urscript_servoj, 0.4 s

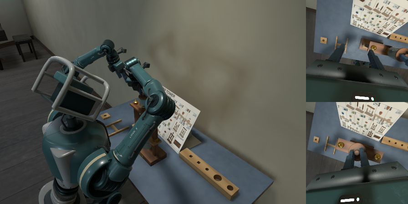R joints 134 8 -93 85 -66 80 -130, 423 78 409, 37 20 -90, 48 -88 0, 17. L joints 138 55 -94 101 -70 106 -132, 412 268 436, 34 0 -94, -1 -100 0, 71. Torso joints 281. Base. Camera -98 -717 924, 51 69 -51, 80 -60 -3
servoj([2.3424, 0.1372, -1.6294, 1.4905, -1.1509, 1.3987, -2.2619]) # right
rq_move(215) # right
servoj([2.4112, 0.9610, -1.6355, 1.7703, -1.2179, 1.8440, -2.3003]) # left
rq_move(90) # left
set_torso([0.281])
set_base([0.000, 0.000, 0.0000])

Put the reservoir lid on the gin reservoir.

servoj([2.3412, 0.1362, -1.6279, 1.4863, -1.1473, 1.4025, -2.2646]) # right
rq_move(188) # right
set_base([0.000, 0.000, 0.0001])
